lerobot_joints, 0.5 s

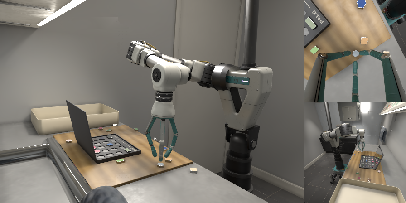R joints 113 26 -105 119 100 -76 -24, 498 0 892, 0 0 -100, -40 92 0, 32, tips 0 -22 200, 19 11 199, -20 11 199. Torso joints 276. Base. Camera 968 600 1228, -57 -81 -18, -82 57 4
{"j1.pos": 113.4, "j2.pos": 26.3, "j3.pos": -105.5, "j4.pos": 119.5, "j5.pos": 100.1, "j6.pos": -75.8, "j7.pos": -23.5, "grip.pos": 18, "thumb_x.pos": 0.0, "thumb_y.pos": -22.4, "thumb_z.pos": 199.8, "index_x.pos": 19.0, "index_y.pos": 10.6, "index_z.pos": 198.9, "middle_x.pos": -19.5, "middle_y.pos": 11.1, "middle_z.pos": 199.1, "t1.pos": 276.0, "forward.pos": 0.0, "left.pos": 0.0, "turn_left.pos": 0.0}

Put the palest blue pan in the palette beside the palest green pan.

{"j1.pos": 111.5, "j2.pos": 25.6, "j3.pos": -106.9, "j4.pos": 119.2, "j5.pos": 97.8, "j6.pos": -74.6, "j7.pos": -22.3, "grip.pos": 18, "thumb_x.pos": 0.0, "thumb_y.pos": -22.4, "thumb_z.pos": 199.8, "index_x.pos": 18.8, "index_y.pos": 10.6, "index_z.pos": 199.0, "middle_x.pos": -19.7, "middle_y.pos": 11.3, "middle_z.pos": 199.2, "t1.pos": 276.0, "forward.pos": 0.0, "left.pos": -0.2, "turn_left.pos": 0.0}
